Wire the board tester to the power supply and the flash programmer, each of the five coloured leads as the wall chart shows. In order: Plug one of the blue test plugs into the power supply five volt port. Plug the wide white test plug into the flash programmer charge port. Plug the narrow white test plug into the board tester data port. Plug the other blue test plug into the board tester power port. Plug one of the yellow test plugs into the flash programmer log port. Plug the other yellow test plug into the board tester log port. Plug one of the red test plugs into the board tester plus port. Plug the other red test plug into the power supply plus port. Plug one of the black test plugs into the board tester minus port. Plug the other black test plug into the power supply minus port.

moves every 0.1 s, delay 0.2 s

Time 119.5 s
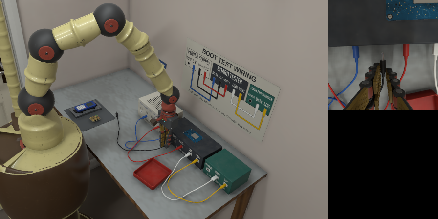C536 R521751527500600500564499423010e460597508

R499499500
R500499500
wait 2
R501498502501499500500
R504498505
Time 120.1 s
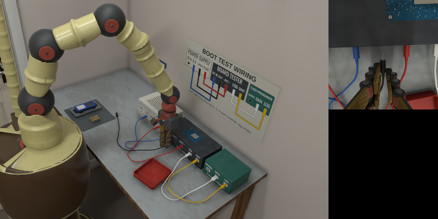C536 R521751527500600500564500423010e461597509

R506498507
R507499507
R507498506
R507498506
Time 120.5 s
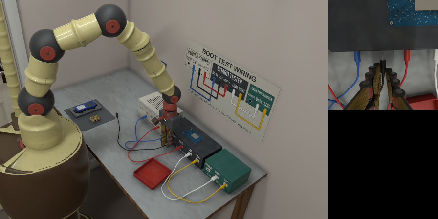C536 R523751529500600500564500423010e461598509

R508498506
R509497507
R510495507499500500500
R510494507499500500500
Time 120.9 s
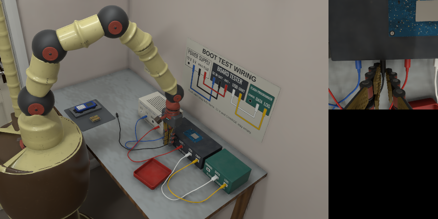C536 R525751531500600500564500423010e463599511

R509496507501500498500
R508497506504500495500
R504497502
R502496500501500498500
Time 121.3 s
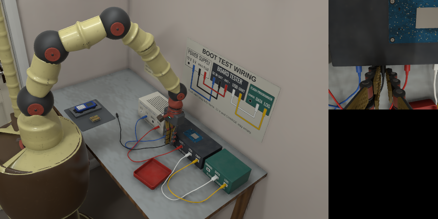C536 R527751532497600498564500423010e465601512

R500497499
R499497498
R498498498
hold
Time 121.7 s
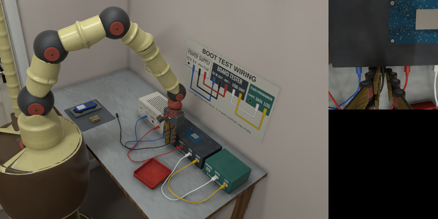C536 R527751532499600499564500424010e464600512

hold
R498497498500500500515
hold
hold
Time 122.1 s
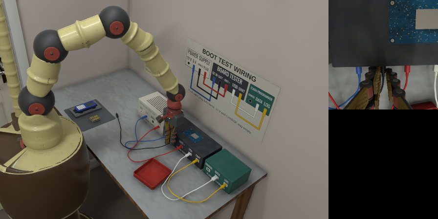C536 R527751532500600500564500424010e464600511

hold
hold
hold
hold
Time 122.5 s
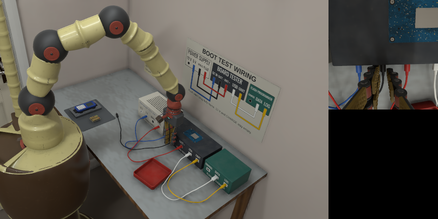C536 R527751532500600500564500424018e463599511

hold
R499494499
R497486498
R488477499
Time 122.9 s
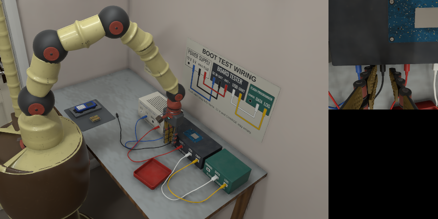C536 R527751532500600500564500424025e463599511

R472471501500498500500
R456473509500492500525
R448480523500484500500
R445489536500476501500
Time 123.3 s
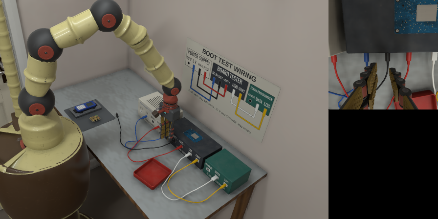C536 R520742532500600500566500425025e457593510

R446496543500471501500
R447499545500469501500
R448500545500469501500
R448499546500468501500
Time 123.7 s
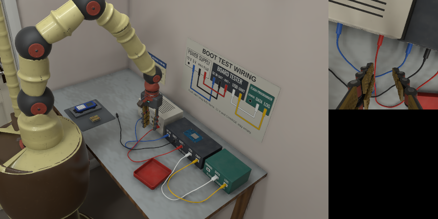C536 R499738547501600500587499450043e443586514

R447499545500468501500
R447499545501468501500
R447501545501468501500
R450505542501471501500
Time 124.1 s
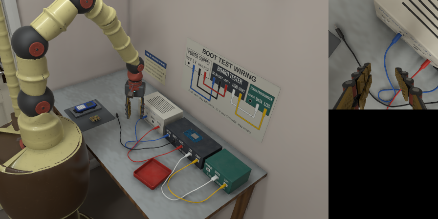C536 R479738566501600499600499491050e433584522

R455513538501477502500
R465518529501485502500
R477519518501492501500
R488512509501497501500
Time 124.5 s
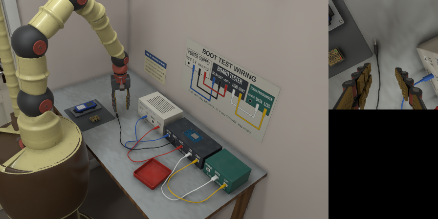C536 R460742582501600499596499527050e426586531

R495505502
R499500500
hold
hold
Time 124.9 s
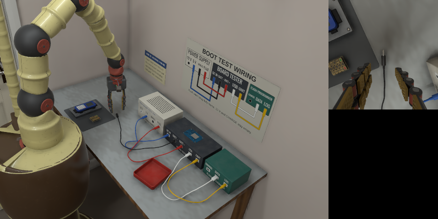C536 R456746586500600500595500531050e425589537

R500506499500501500472
R501514499
R502524499500501500500
R502527499
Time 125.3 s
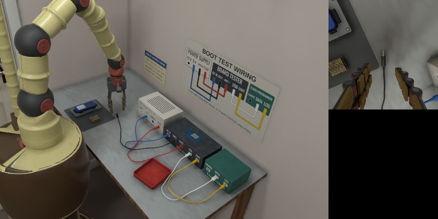C536 R456748586500600500595500531050e425589538

R500523499501501500500
R499514499
R499505498
hold
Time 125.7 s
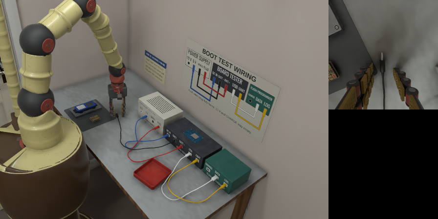C536 R457758586499600500596501529038e429596543

R501500499500500499474
hold
hold
hold
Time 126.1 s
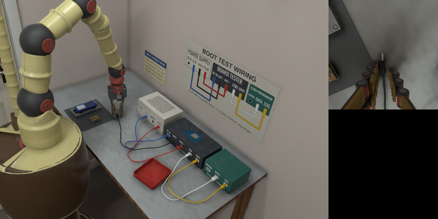C536 R457759586500600500596500529016e430597544

hold
hold
hold
hold
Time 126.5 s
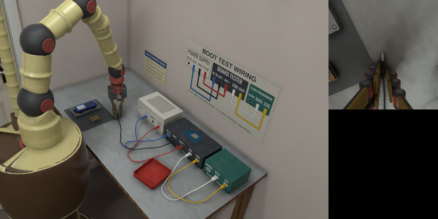C536 R457759586500600500596500529011e430597544

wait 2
R500491499
R500482498
R502467496500504500500
R504456491500511501500
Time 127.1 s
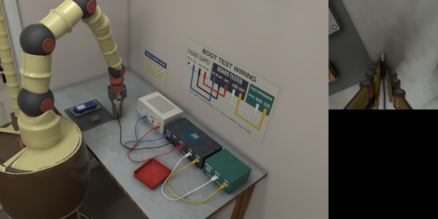C536 R457759586500600500596500529010e430597544

R510446487500523500500
R514444481500533501500
R524454472500539501500
R533471463499541501500
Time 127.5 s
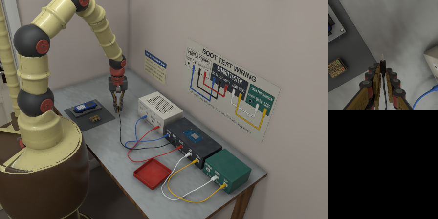C536 R460740583501600501600499509010e424584530

R542492458499541500500
R546507460499541500500
R545522468499539500500
R542531477499534500500
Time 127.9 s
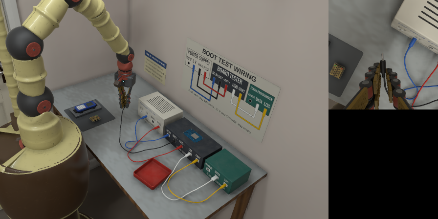C536 R471731571500600501592501461010e425580521

R535537487499523499500
R528536495499512499500
R519528501
R513518503
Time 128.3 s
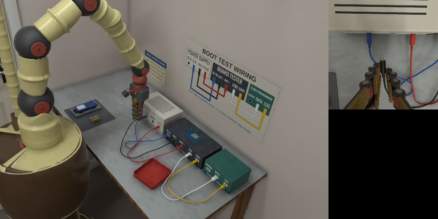C536 R487742561498600500566501425011e439587523

R507508502
R502502500501501499500
hold
hold
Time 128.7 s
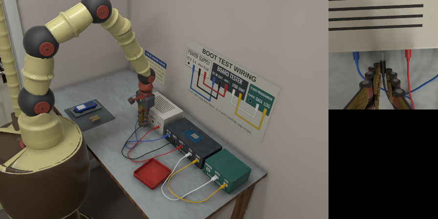C536 R493751562499600499563500422010e446594527

hold
R504499501500499500500
R507498503
R508498504
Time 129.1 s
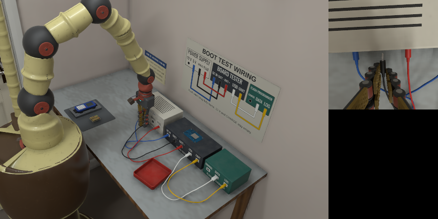C536 R493751562500600500562500422010e446594527

R507498504
R507498505
R507498505
R508497506
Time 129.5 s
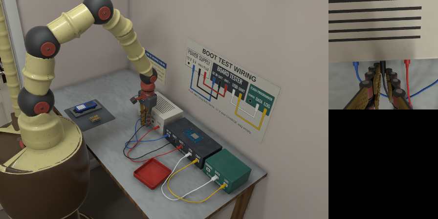C536 R496751564499600500563500422010e448595528

R509496506
R509495507500500500500
R510494507499500500500
R509495507502500498500
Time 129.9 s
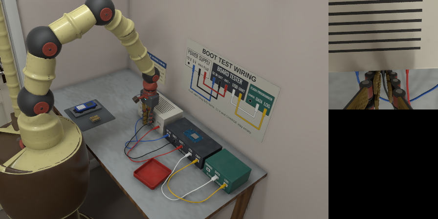C536 R498751566499600499563500423010e449596529

R509496506505500495500
R506497503504500495500
R501496499501501498500
R500497498
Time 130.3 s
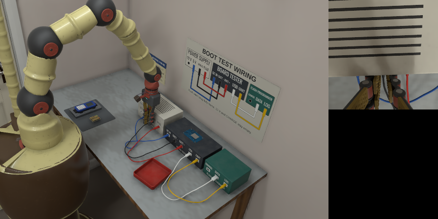C536 R499751567498600499563500423011e450597530

R499497497
R498498497
hold
hold
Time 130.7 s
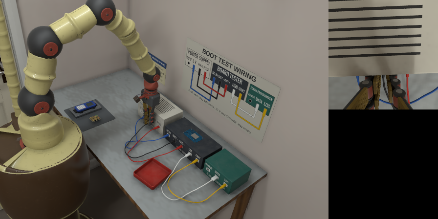C536 R499751567499600500563500422010e449596529

R499497497500500500514
hold
hold
hold
hold
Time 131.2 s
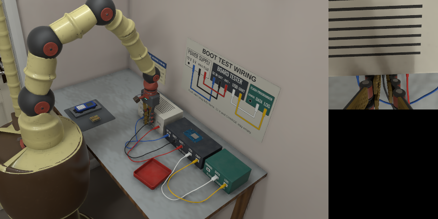C536 R499751567500600500563500423010e449596529

hold
R499495499
R498487498
R493475494
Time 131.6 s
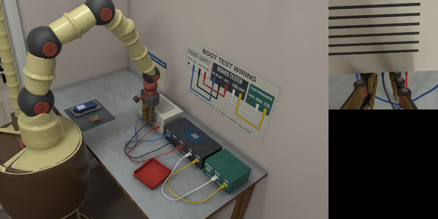C536 R499751566500600500563500422025e449596529

R486463487
R478454481500500500540
R473449475500500500540
R470451473500500500540
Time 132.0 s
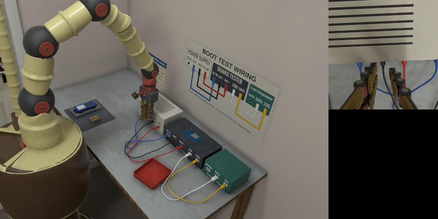C536 R497742564500600500563500422025e444590525

R470456473500500501540
R474466477499500501540
R481477483499500501540
R489487490499500501540
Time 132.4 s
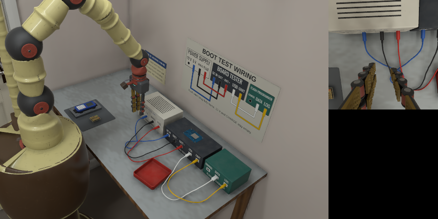C536 R485723555501600501563500422035e426577512

R495494495499500501540
R499498498499500501540
R499499499500500501540
R499498498500500500540
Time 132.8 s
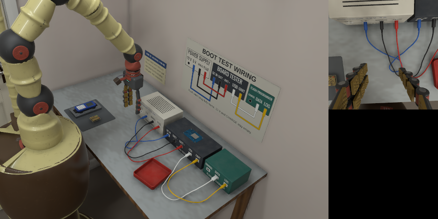C536 R480717550501600500563500422070e419573507

R499498498500500500540
R499498498500500500536
hold
hold
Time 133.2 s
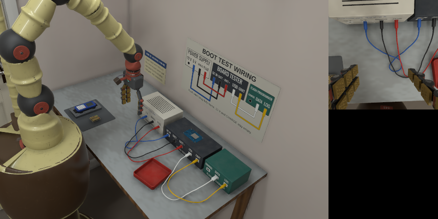C536 R479717550500600500563500422105e419573507

R500499499
hold
hold
hold
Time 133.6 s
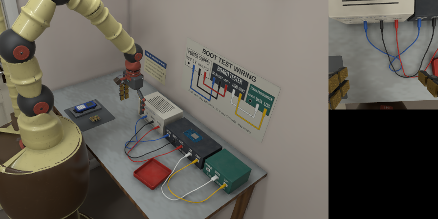C536 R480717550500600500563500422132e419573507

hold
hold
hold
hold
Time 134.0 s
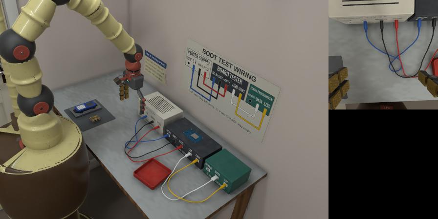C536 R480717551500600500563500422132e420573507

hold
hold
hold
hold
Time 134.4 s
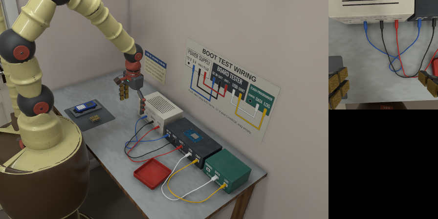C536 R480717551500600500563500422132e420573507

done
